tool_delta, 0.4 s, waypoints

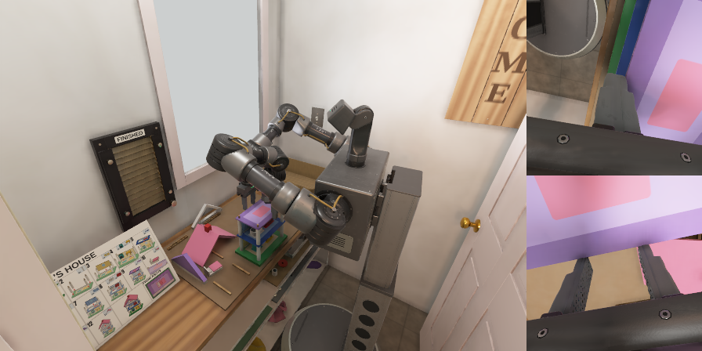R -75 699 994, 0 100 0, -59 -1 -81, 49. L 44 698 906, 2 100 -2, -82 2 58, 0. Base. Camera 924, -1 48 88, 100 1 0

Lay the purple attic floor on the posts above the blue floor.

R497501501500502499499 L501496501498500500501 B500500500
